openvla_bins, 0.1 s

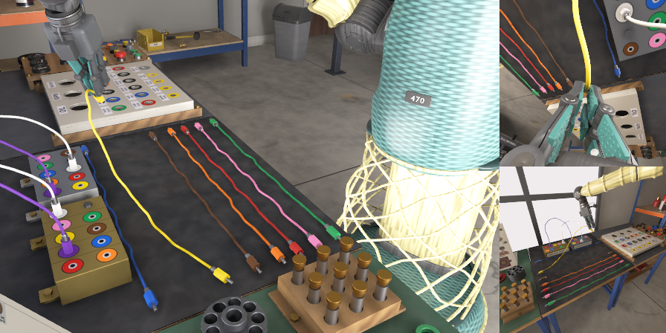R -320 -175 918, 7 61 79, -98 -11 17, 8. Base. Camera 531, 0 -86 -51

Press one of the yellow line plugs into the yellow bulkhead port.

127 130 120 117 134 136 0 128 128 128
